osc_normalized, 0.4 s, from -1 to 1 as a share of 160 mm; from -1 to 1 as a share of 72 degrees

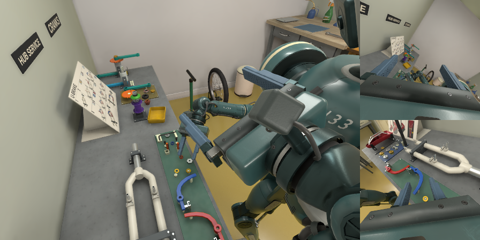R 377 -175 948, 37 75 -55, 90 -45 0, 47. L 338 69 1357, 38 -92 -7, -85 -37 38, 110. Base. Camera 404 309 1518, -1 -77 -63, -100 6 -5

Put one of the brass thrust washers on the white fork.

[-0.025, -0.035, -0.199, 0.000, 0.000, 0.000, 0.38, 0.000, 0.000, 0.000, 0.000, 0.000, 0.000, -1.00, 0.000, 0.000, 0.000]
